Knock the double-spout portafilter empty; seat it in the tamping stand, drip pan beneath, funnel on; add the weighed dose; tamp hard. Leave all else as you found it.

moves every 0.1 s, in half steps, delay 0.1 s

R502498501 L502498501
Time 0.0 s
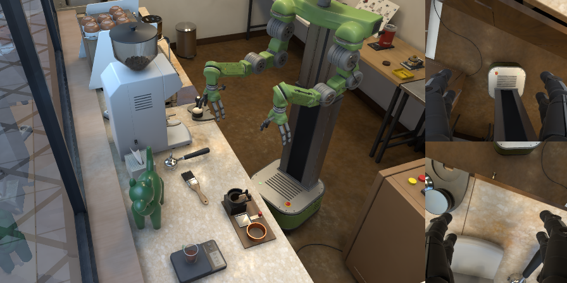C541 R502798653500600500566500425126t518426647i518574647m482574647r482426647e560751702 L581798609500600500434500575126t518574647i518426647m482426647r482574647e643763647

B501497500
B502488500
B504476499
B506465499
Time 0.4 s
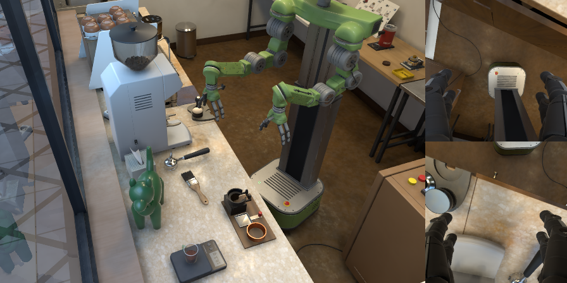C541 R500798654500600501566501425126t518426647i518574647m482574647r482426647e558751703 L580798610500600501434499575126t518574647i518426647m482426647r482574647e641763648

B508456499
B509450499
B510445499
B510443499
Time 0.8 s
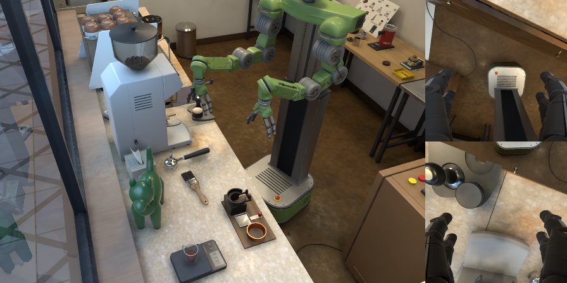C541 R483798669500600500566500425126t518426647i518574647m482574647r482426647e543751715 L562798624500600500434500575126t518574647i518426647m482426647r482574647e626763659

B510443499
B510447498
R504498501 B509453498
L504500500 B507460499
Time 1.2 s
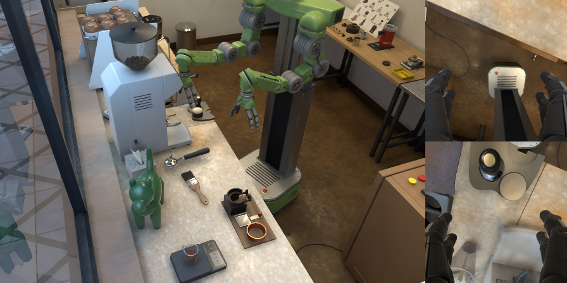C541 R463798685500600500566500425126t518426647i518574647m482574647r482426647e524751731 L542798639500600500434500576126t518574647i518426647m482426647r482574647e606763675

B505469500
B503480500
B501491500
hold
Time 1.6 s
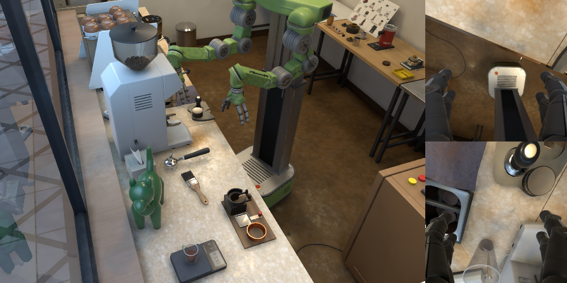C541 R453798693501600500566499424126t518426647i518574647m482574647r482426647e513751740 L532798648500600500435500576126t518574647i518426647m482426647r482574647e595763684

hold
hold
hold
hold
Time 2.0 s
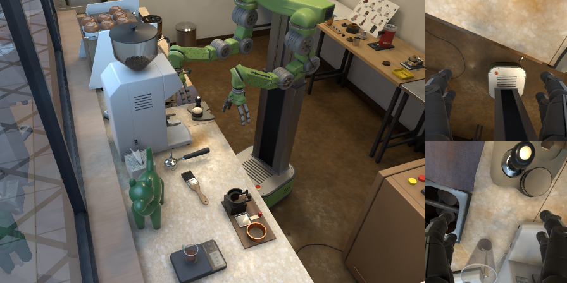C541 R455798692500600500566500425126t518426647i518574647m482574647r482426647e513751741 L534798646500600500434500576126t518574647i518426647m482426647r482574647e595763684

hold
hold
hold
hold
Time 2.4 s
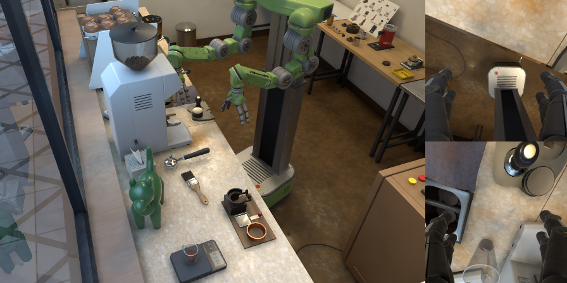C541 R454798693500600500566500424126t518426647i518574647m482574647r482426647e512751741 L533798647500600500435500576126t518574647i518426647m482426647r482574647e595763684

R484498509511478517500t500502500i500498500m500498500r500502500 L501500481483498500500t500498500i500502500m500502500r500498500
R462498520524456533500t500508500i500492500m500492500r500508500 L494500464467494498500t500492500i500508500m500508500r500492500
R453496523531448537500t500512500i500488500m500488500r500512500 L490500458462494499500t500488500i500512500m500512500r500488500
R451496522531448537500t500511500i500489500m500489500r500511500 L491504456461494500500t500489500i500511500m500511500r500489500e497522507
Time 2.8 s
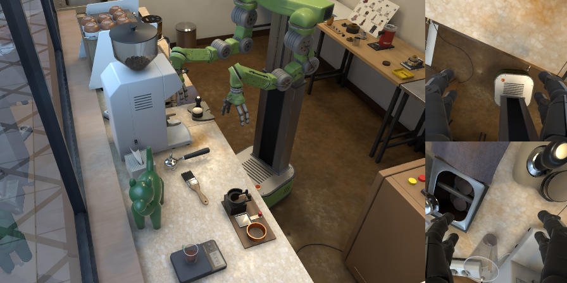C541 R448798695484598510579519441121t518431647i518568647m482568647r482432647e514751740 L532798641501599485433512573122t518569647i518431647m482431647r482569647e594765685

R452496520533448536500t500508500i500489500m500489500r500511500 L491504456460494500500t500491500i500511500m500511500r500489500
R451494516536448535500t500506500i500489500m500489500r500511500 L491504456459494502500t500494500i500511500m500511500r500489500
R450494513539448534500t500505500i500489500m500489500r500511500 L492504454460494504500t500496500i500511500m500511500r500489500
R452494514541450533500t500505500i500496500m500496500r500504500 L492508454460494504500t500495500i500511500m500511500r500489500
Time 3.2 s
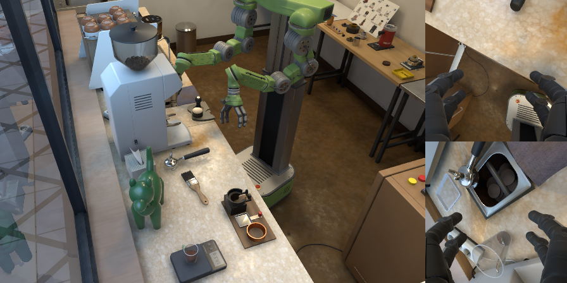C541 R436797699454586521585550483096t518442647i518555647m482555647r482445647e518755740 L530799630502590456429532563096t518557647i518445647m482445647r482555647e594771686

R453492512542450531500t500507500i500496500m500496500r500504500 L492508454460494504500t500493500i500511500m500511500r500489500
R451492511544450531500i500501500m500501500r500499500e518518515 L492508454459496506500t500492500i500511500m500511500r500489500e503520503
R451492511544452530500i500487500m500487500r500513500 L492510454460498509500t500492500i500512500m500512500r500488500
R453490510544454530500t500498500i500499500m500499500r500501500 L494510455460498510500t500492500i500512500m500512500r500488500
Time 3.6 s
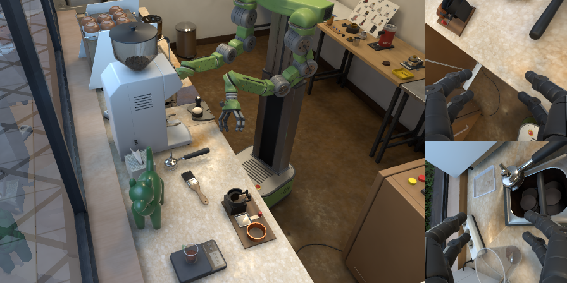C541 R424795702428565524569565532085t518450647i518551647m482551647r482449647e522759743 L527800619502574432426546548076t518549647i518458647m482458647r482542647e595777688

R456490509546454530500t500501500 L494510453461500513500t500491500i500512500m500512500r500488500
R459490508549454529500t500515499i500484498m500484498r500516498 L494512453461502513500t500491500i500512500m500512500r500488500
R459490506549456529500t500503499i500501499m500501499r500499499 L496514454462504516500t500490500i500512500m500512500r500488500
R461490507549456529500e506514513 L497514452463508518500t500488500i500512500m500512500r500488500e523536507
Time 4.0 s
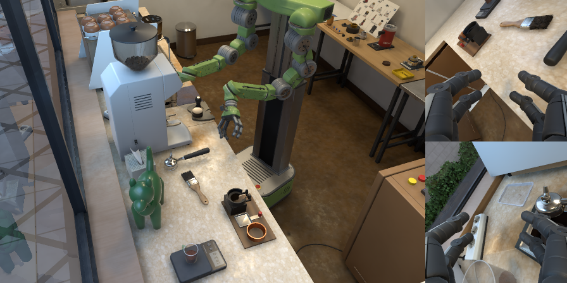C541 R414792703410541514538557573068t518457647i518541647m482541647r482459647e525764748 L525802608496551414421551534052t518539647i518472647m482472647r482528647e598783689

R465490508549456529500t500494500e510520530 L497514452465512519500t500488500i500506500m500506500r500494500e516522504
R467488509549456529500i500505500m500505500r500495500 L497516452466514517500t500487500i500505500m500505500r500495500
R469488508551458530500 L496516454470518518500t500496499i500503499m500503499r500497499
R474490507551458528500 L494520455473524520500t500492497i500514495m500514495r500486495
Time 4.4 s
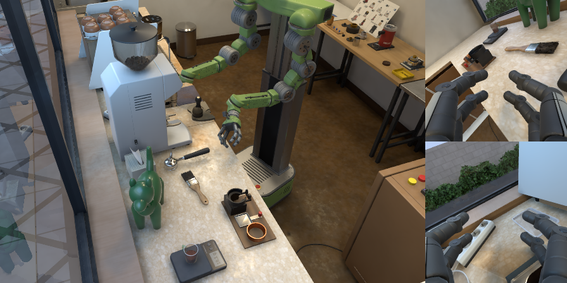C541 R405789704402519495500528596079t518452646i518547646m482547646r482453646e527768753 L523805597483527405417548528028t518524647i518480647m482480647r482520647e603788690

R476490506551458528500 L493518457478528519500t500497500i500501500m500501500r500499500
R480492507552458526500 L493518461485532518500t500495499i500506498m500506498r500494498
R486496508550458525500 L492518465492536516500t500487496i500514494m500514494r500486494
R491496507550458525500 L492518469498538512500t500499500i500495501m500495501r500505501
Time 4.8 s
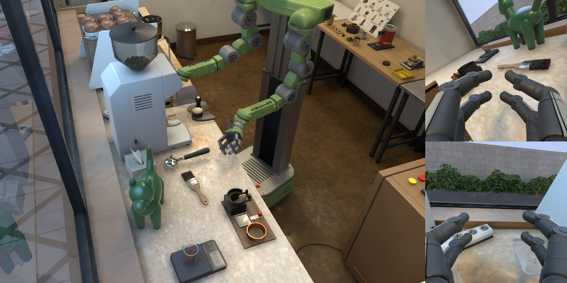C541 R400787704405507469468486594080t518452647i518548646m482548646r482452646e527770758 L520808588460509409418541540016t518519646i518487645m482487645r482513645e606792691

R496496509552460526500 L494516476501540509500t500502502i500492503m500492503r500508503
R500494511550460525500 L494510481504538506500t500506503
R504494512549462523500 L497502484507536505500
R506494513547464522500 L498496489508534501500
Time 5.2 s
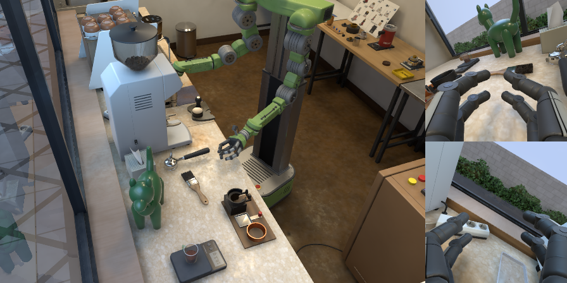C541 R399787705417507444450445567080t518452647i518548646m482548646r482452646e525771762 L517811583435508424430535563020t518518646i518483647m482483647r482517647e607792689

R508494514550464521500 L497496497512534496500
R510494514552462520500e485492505 L495494502518532492500e489444468
R509496516554460520500e465472508 L495492507522528487500e494474483
R507498515554458520500 L494488511526526482500
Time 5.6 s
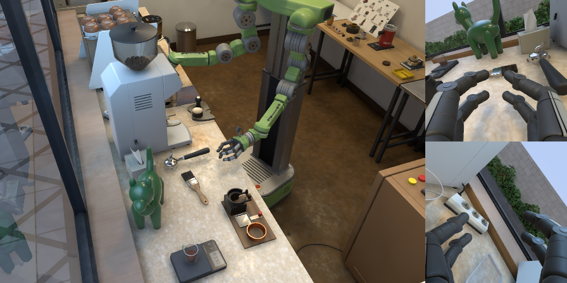C541 R401787708433520429448419526080t518452647i518548646m482548646r482452646e520770764 L515810583420517443449529581021t518519646i518482647m482482647r482518647e604781683

R507498515555458519500 L493486512527522478500
R506498517555460519500 L492480516526518476500
R507498520555460519500 L492480522528514472500
R509502521556460517500 L490478526528510472500
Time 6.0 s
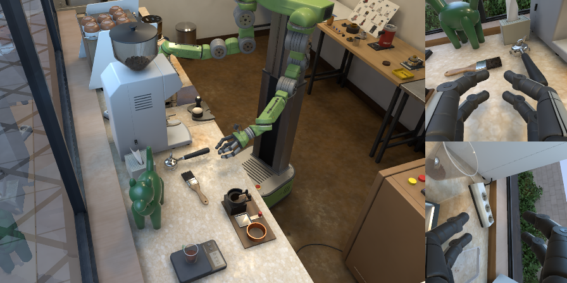C541 R403787711452542424462411475080t518452647i518548646m482548646r482452646e511763766 L513808587417541461467520592021t518519646i518482647m482482647r482518647e602773679

R509504522556458515500 L489478530527506469500
R510508525556458515500 L487478534525504469500
R510512525555458514500 L488476538523500468500e476470484
R509514527555456512500 L488478543523498466500e471482485
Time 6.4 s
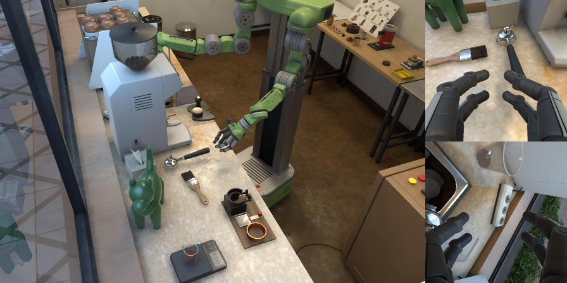C541 R405790717467568434487428432080t518452647i518548646m482548646r482452646e503757765 L511804594428565475474509596021t518519646i518482647m482482647r482518647e599762675

R510516530556456510500 L487476546522496465500e466482483
R510518530555456508500 L485476550520496465500e463482484
R510522530554454505500 L488474555517494466500
R510522531552454505500 L489474558517492466500
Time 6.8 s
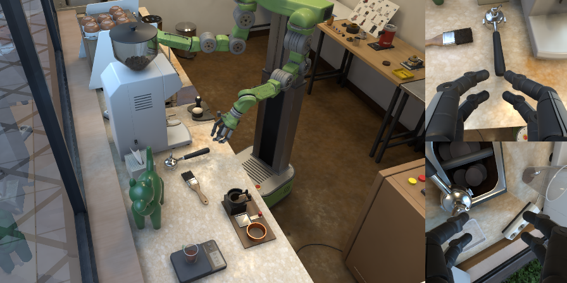C541 R407795724480589458519462410080t518452647i518548646m482548646r482452646e496752762 L508800604449584483472502596021t518519646i518482647m482482647r482518647e592758672

R511520532552454503500 L487474562516492463500
R511520532553454501500 L489476564514492463500
R509514522539468500500 L493482547509494476500
R505504508517488500500 L499492521505496491500
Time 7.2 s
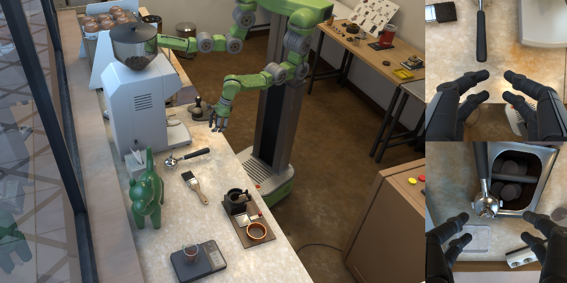C541 R408800732488599491552499415080t518452647i518548646m482548646r482452646e491749755 L506795618475596490465501594021t518519646i518482647m482482647r482518647e582748672

hold
hold
R505498498
hold
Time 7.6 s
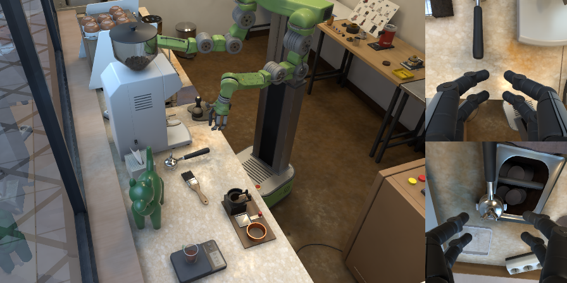C541 R409800732488599493553500415080t518452647i518548646m482548646r482452646e491749755 L506795619475596491464500593021t518519646i518482647m482482647r482518647e582747672

R503500499
R504500500
hold
hold
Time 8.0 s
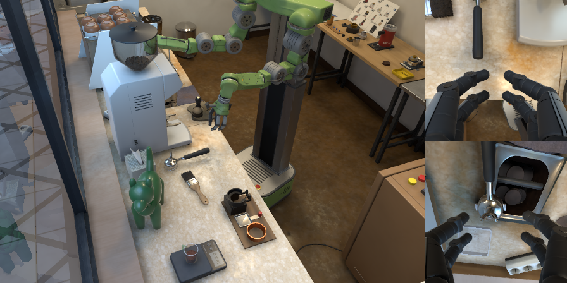C541 R409801732488599493553500415080t518452647i518548646m482548646r482452646e491749755 L506795619475597491464500593021t518519646i518482647m482482647r482518647e582747671

R493534506499502502500t500502500i500499500m500499500r500501500
R484572513499504502500i500498500m500498500r500502500
R483586511500504500500t500510500i500486500m500486500r500514500
R486578503t500502500i500498500m500498500r500502500
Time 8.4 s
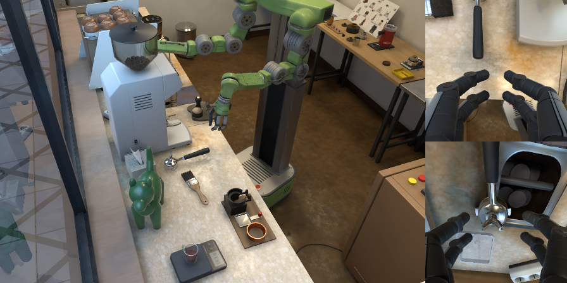C541 R407811734488599493551500414077t518454647i518547646m482547646r482453646e490752756 L506795619475596491464499593021t518519646i518482647m482482647r482518647e582747671

R492562499499502502500t500504500i500495500m500495500r500505500
R496540499t500504500i500495500m500495500r500505500
R503518499i500495500m500495500r500505500
R504504500t500505500i500495500m500495500r500505500
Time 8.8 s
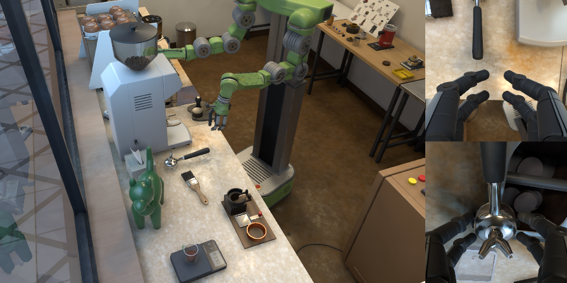C541 R405823733488599493550500414063t518460647i518539647m482539647r482461647e488757755 L506795619475596491464500593021t518519646i518482647m482482647r482518647e582747671

Rt500499500i500495500m500495500r500500499
Ri500495500m500495500r500500499
R502498501t500508499i500490499m500490499r500511499
R502498501t500522495i500473493m500473493r500530493
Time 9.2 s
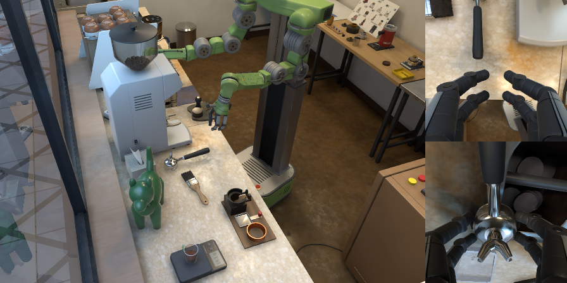C541 R405824733488599493550500414060t518460647i518536647m482535647r482461646e488757755 L506795619475596491464499593021t518519646i518482647m482482647r482518647e582747671

Rt500534490i500458484m500459484r500545484
Rt500534489i500455481m500455481r500547482
hold
Ri500455481r500545482
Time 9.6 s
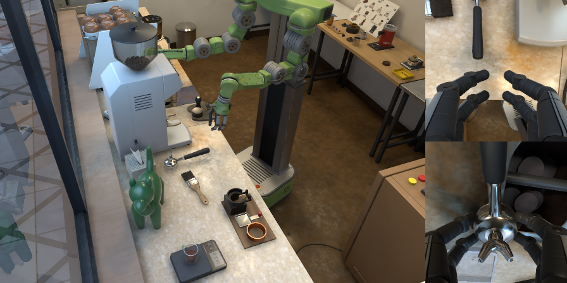C541 R405824733488599493550500414055t519464646i518535646m482534646r482465646e488757755 L506795619475596491464500593021t518519646i518482647m482482647r482518647e582747671

R504494500
R504494501
hold
hold
R504464500
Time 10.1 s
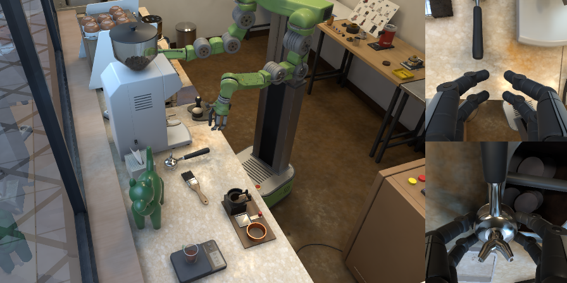C541 R405824733488599493550500414054t519464646i518535646m482534646r482465646e488757755 L506795619475597491464499593021t518519646i518482647m482482647r482518647e582747671

R510436497499500502500
R521424491499500504500
R538426484498500506500
R555434474497500507500
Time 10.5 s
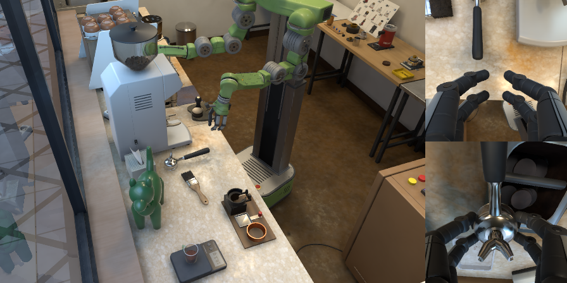C541 R406814733486599492550500414054t519464646i518535646m482534646r482465646e491755756 L506795619475597491464500593021t518519646i518482647m482482647r482518647e582747671

R566448467496500509500
R571456465496500511500
R568460468496500509500
R544474480498500506500
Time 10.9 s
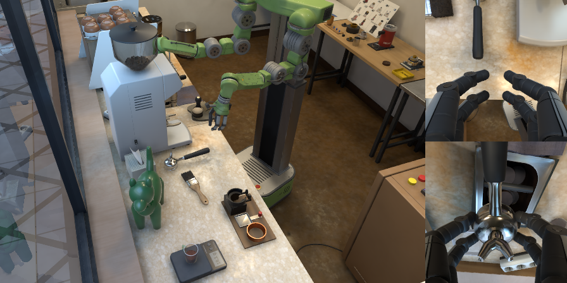C541 R419803726478597490550502413054t519464646i518535646m482534646r482465646e505758756 L506795619475597491464499593021t518519646i518482647m482482647r482518647e582747671

hold
R503494499
hold
R502512501500498496500
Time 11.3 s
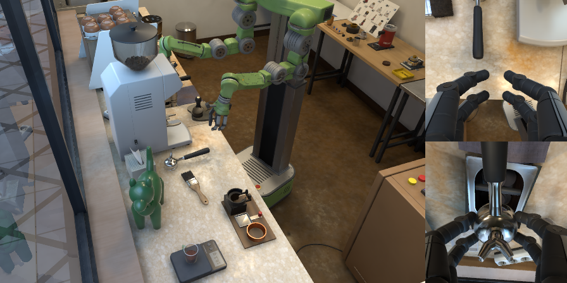C541 R424800724476596489550502413054t519465646i518535646m482534646r482465646e510759756 L506795619475596491464499593021t518519646i518482647m482482647r482518647e582747671

R503600499504498484500
R501696498511500472500
R501646498508500478500
R501448498498500506500
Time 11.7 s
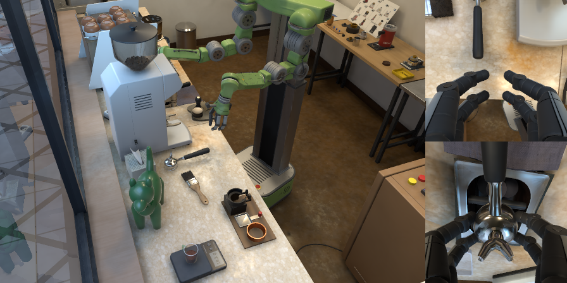C541 R424823724488599492551499414054t519465646i518535646m482534646r482465646e504763754 L507795619475596491464499593021t518519646i518482647m482482647r482518647e582747671

R509322504491500524500
R507334503491500524500
R512426502
hold
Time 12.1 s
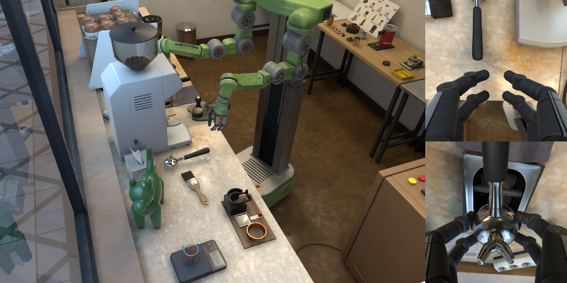C541 R424802724477597488551501414054t520465646i518535646m482534646r482465646e509758756 L506795619475596491464499593021t518519646i518482647m482482647r482518647e582747672

hold
R498500499
hold
R503494503
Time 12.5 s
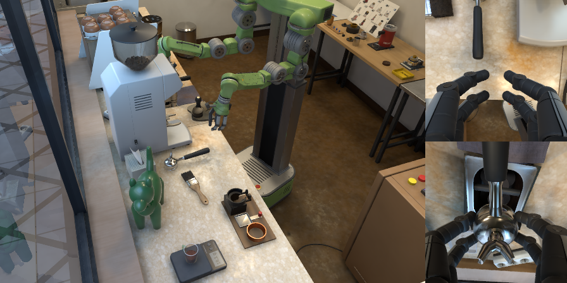C541 R423801723478597488551501414054t520465646i518535646m482534646r482465646e509758756 L506795619475597491464499593021t518519646i518482647m482482647r482518647e582747671

hold
hold
hold
R502496501
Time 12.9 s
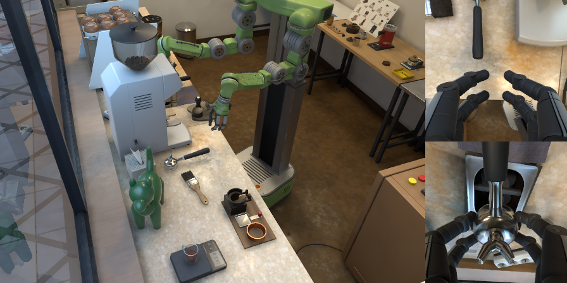C541 R423801724477597488551501414054t520465646i518535646m482534646r482465646e509758756 L506795619475596491464500593021t518519646i518482647m482482647r482518647e582747671

hold
R521486484
R560466450
R591450423e540506479 Le496500499
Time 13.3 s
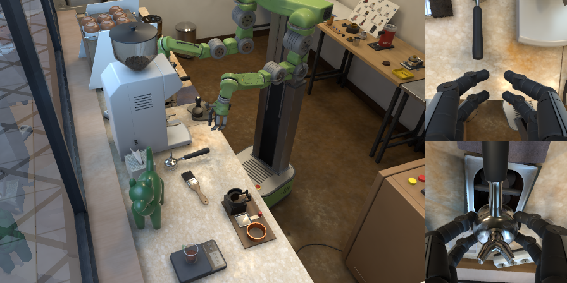C541 R424801722478597488551501414054t520465646i518535646m482534646r482465646e510758756 L506795619475597491464500593021t518519646i518482647m482482647r482518647e582747671

R602446412e538512474 L507498498500500500500
R604450411501498496500e528508472 Le495500496
R601456414498496493500e523500472
R600464416496492488500e521496474
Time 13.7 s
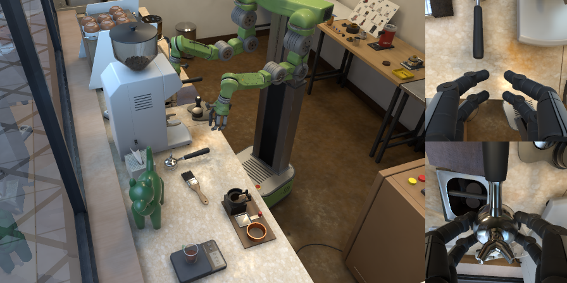C541 R445791705477597488551501414054t520465646i518535646m482534646r482465646e519760751 L507795619476597491464500593021t518519646i518482647m482482647r482518647e582747671

R604472417491488484500e519492477
R607474421490486481500e517490479
R609478421489484479500e515488478
R610480420489484479500e514490475
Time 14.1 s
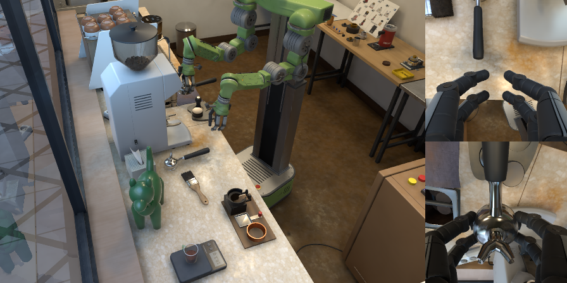C541 R467785686487597482557492418054t520465646i518535646m482534646r482465646e524759746 L506795618476597491464500593021t518519646i518482647m482482647r482518647e582747671

R610480420489484479500e511490472
R589484435492486482500
R546492468496492488500
hold
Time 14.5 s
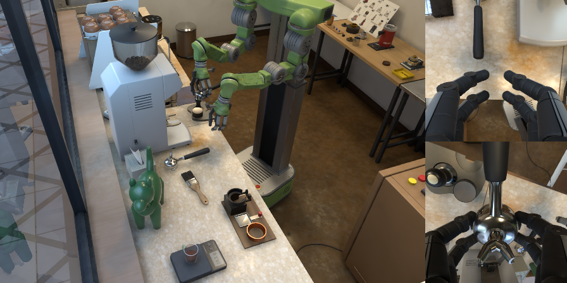C541 R489782669503597474564478426054t520465646i518535646m482534646r482465646e527757742 L506795618476597491464500593021t518519646i518482647m482482647r482518647e582747671

R501496503
hold
B501501500
B502506500
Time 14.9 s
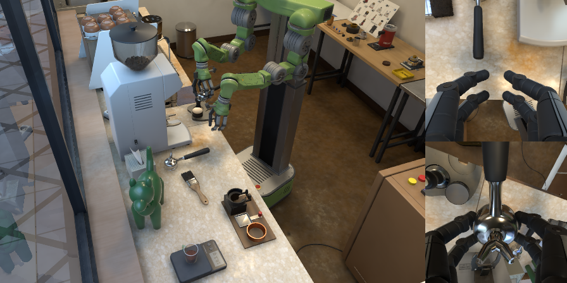C541 R490782668505596473564476427054t520465646i518535646m482534646r482465646e527757741 L506795618476597491464500593021t518519646i518482647m482482647r482518647e582747671

R502496501500500500500 B505514500
B508522499
B511529499
B514536499
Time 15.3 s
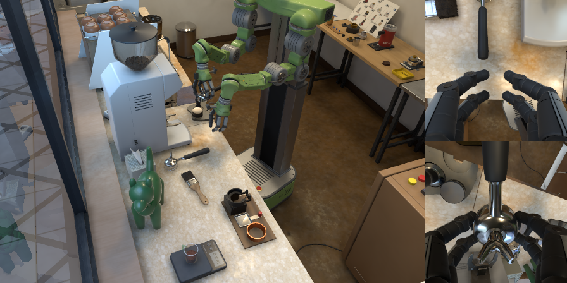C541 R492782664505596472564475427054t520465646i518535646m482534646r482465646e529757736 L508794614476597491464500593021t518519646i518482647m482482647r482518647e584747666

B516542499
B518547499
B520552499
B521556498
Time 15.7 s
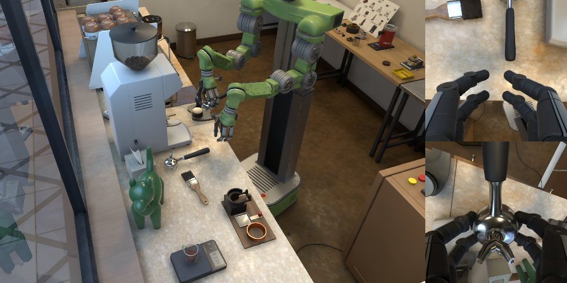C541 R498782645505596473564476427054t520465646i518535646m482534646r482465646e535757718 L514795595476597491465500594021t518519646i518482647m482482647r482518647e590747648

B522559498
B523561498
B524563499
B524564499
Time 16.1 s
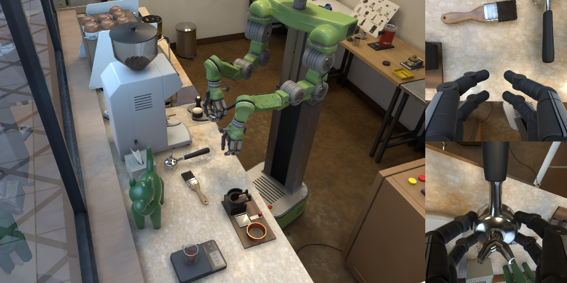C541 R507782620505596473563476426054t520465646i518535646m482534646r482465646e545757693 L523795570476597491465500594021t518519646i518482647m482482647r482518647e599747622

B524563498
B524562498
B523560498
B522556499
